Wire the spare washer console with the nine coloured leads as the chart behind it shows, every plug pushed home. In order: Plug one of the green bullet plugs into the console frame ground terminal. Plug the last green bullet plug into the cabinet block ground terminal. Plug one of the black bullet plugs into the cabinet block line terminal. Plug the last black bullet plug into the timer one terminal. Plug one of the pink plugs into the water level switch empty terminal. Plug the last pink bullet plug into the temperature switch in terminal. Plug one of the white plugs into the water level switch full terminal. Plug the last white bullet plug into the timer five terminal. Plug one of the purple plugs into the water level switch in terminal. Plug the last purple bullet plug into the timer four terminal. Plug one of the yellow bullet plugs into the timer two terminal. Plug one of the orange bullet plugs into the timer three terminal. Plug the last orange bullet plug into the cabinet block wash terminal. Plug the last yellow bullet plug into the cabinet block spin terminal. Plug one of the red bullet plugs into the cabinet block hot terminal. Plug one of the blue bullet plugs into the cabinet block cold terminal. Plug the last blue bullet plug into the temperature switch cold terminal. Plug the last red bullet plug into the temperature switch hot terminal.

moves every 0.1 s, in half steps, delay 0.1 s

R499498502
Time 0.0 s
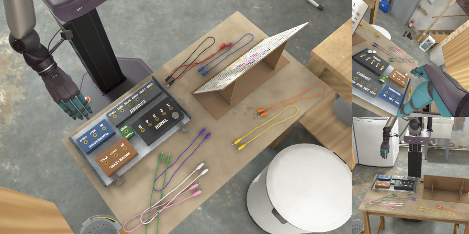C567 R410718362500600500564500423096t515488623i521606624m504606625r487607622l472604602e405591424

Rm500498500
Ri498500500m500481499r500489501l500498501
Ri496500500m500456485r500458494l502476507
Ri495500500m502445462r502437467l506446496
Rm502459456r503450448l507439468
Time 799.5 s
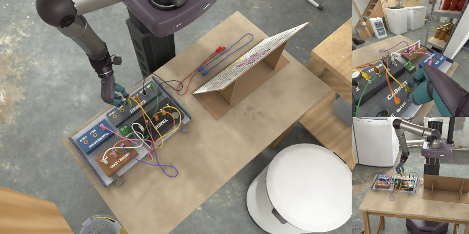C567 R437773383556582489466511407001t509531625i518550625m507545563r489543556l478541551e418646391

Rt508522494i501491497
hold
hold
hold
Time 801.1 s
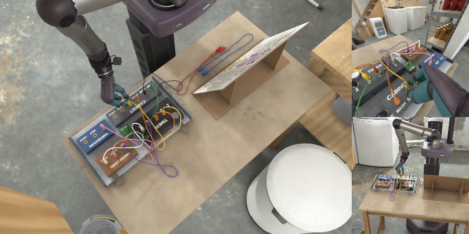C567 R437773383556582489466511407000t512535624i518555627m507545563r489543556l478541551e418646390

hold
hold
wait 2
R503502502
hold
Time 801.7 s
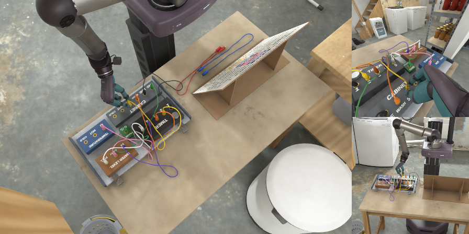C567 R437773383556582489466511407000t512535624i518555627m507545563r489543556l478541551e418646390

hold
hold
hold
Rt503517494i501483494
hold
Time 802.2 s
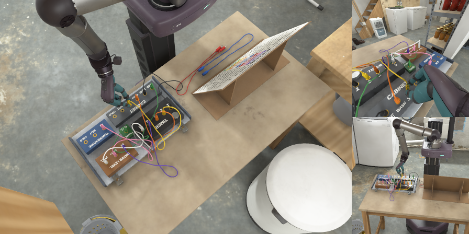C567 R437773383556582489466510407000t512536624i518556627m507545563r489543556l478541551e418646391

hold
R503504502
hold
hold
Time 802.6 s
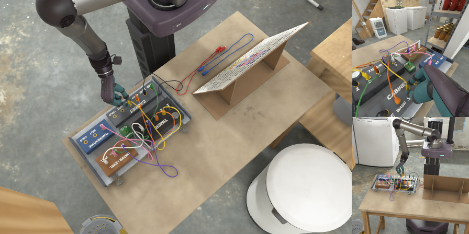C567 R437773384556582489466510407000t511536624i519556627m507545563r489543556l478541551e418646391

R503502502
hold
hold
hold
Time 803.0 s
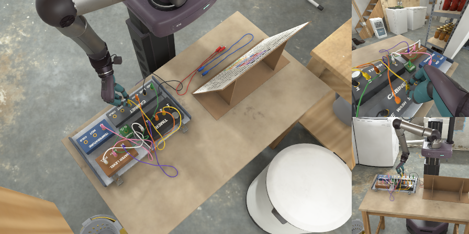C567 R437773384556582489466510407000t511537624i519556627m507545563r489543556l478541551e418646391

hold
hold
R502504504
hold
hold
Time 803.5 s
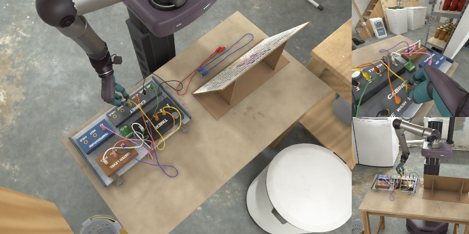C567 R437773384556582489466510407000t511537624i519556627m507545563r489543556l478541551e418646391

hold
hold
hold
R502500501
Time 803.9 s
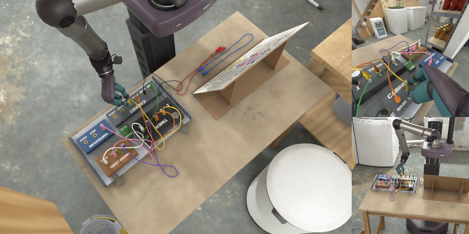C567 R437773384556582489466510407000t509537624i519555627m507545563r489543556l478541551e418647391

Rt506516494
hold
Rt507514496i500485495
Rt507507499i499490497
Rm500500501r500500501l501500501
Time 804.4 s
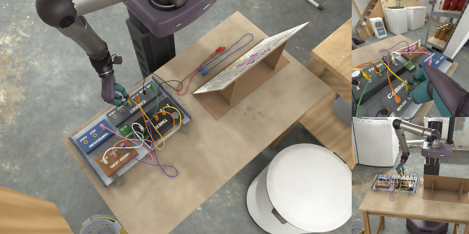C567 R437773384556582489466510407000t509537623i518556627m507545563r489543556l478541551e418647391

R503500500t503505499i500495499
Rt499503499i501501500m500500499r500500499l500500499
Rt499500499i502503501m500500499r500500499l500500499
Rt499498499i501505500
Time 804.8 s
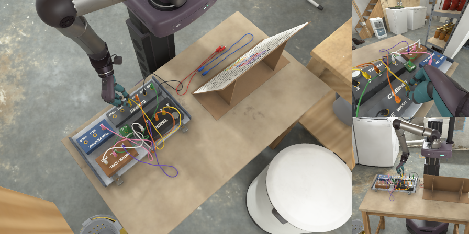C567 R437773384556582489466510407001t510534625i517555627m507545563r490543557l478541551e418647391

Rt501493499i499513499m500499503r500499502l500499501
Rt504492500i498515499m500499507r500497503l500499503
R502498501t504497500i497507497m500498507r500498506l501498506
Rt504502501i498499499m500500506r500499504l501500504
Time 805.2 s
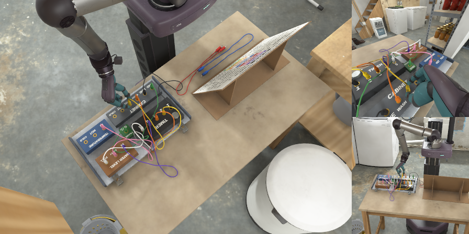C567 R438773384556582489466510407011t511528624i517565627m507544566r490542558l478541552e418647391

Rm500500505r500500503l501500502
Rm500500502r500500502l500500502
Ri500498500m500500502r500500502
Rr500500502
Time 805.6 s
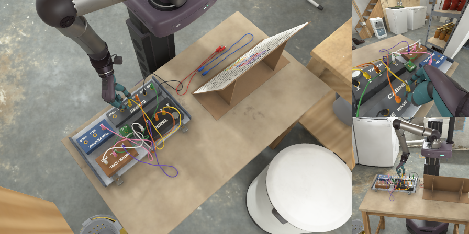C567 R438773384556582489466510407009t515530625i515565626m507543573r490540563l478540557e418646391

Rr500500502l501500502
Rr500500502
R502498501497500500500r500500502
R503492502493500500500
R504484505487500498500
R505478506481500496500
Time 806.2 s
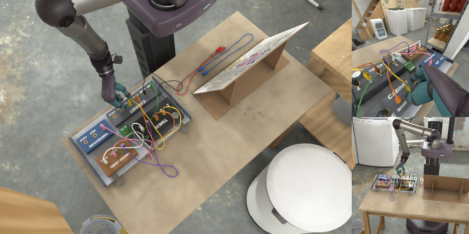C567 R438773384556582487466508406008t515530625i516564626m507543574r490540566l479540559e417647391

R505476506481500496500
R504482505485500497500
hold
hold
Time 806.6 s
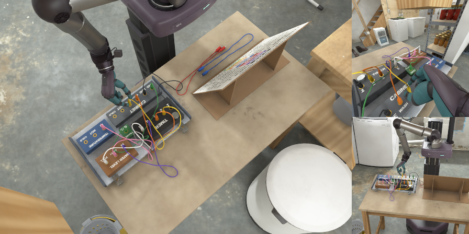C567 R438769384557579479466500406008t515530625i516564626m507543574r490540566l479540559e414647395

Rt500506500i500494500
hold
Rt500506500i500494500
Rt500506500i501493500
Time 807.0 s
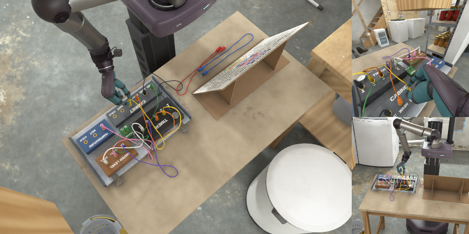C567 R438769384557579479466499406001t515535625i516559626m507543574r490540566l479540559e414648395

Rt500505500i501494500
Rt500502499i500496499
Rt500506497i501493497r500500499
Rt501510496i502491496m500500497r500500497l500500498
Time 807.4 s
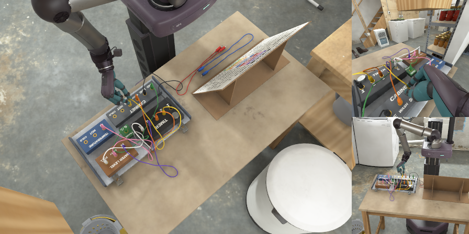C567 R438769384557579479466499406000t515536625i516555626m507543574r490540566l479540559e414647395

Rt501513497i502490497
R502504501t501510498i501494498m500500497r500500497l500500497
R502508501m500500497r500500497
R500512500t501511497i501493498m500500497l501501498
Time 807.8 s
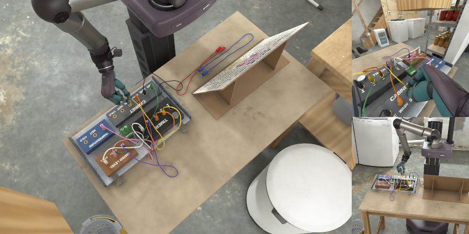C567 R438769384557579479466499406000t515536625i517552626m507543570r490540563l479540556e414648395

R502514501t500513496i501491497m500500497r500501497l501501498
R502514501t500514496i501490497m500500497l500501498
Rt499515496i501489496m500500497r500501497l500500498
Rt500516495i502487495l500500498
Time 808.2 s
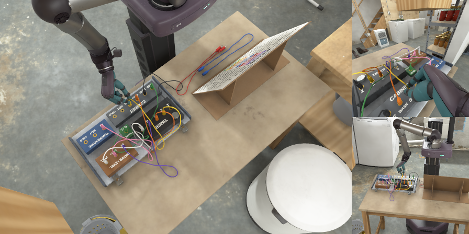C567 R438770384558579478466499406000t516537625i517553626m507543566r490541559l479541554e413648395

Rt500517495i502486495m500501498r500501498l500501498
Rt500519494m500501498r500501498l500501498
Ri502486495
Rm500501499r500501499
hold
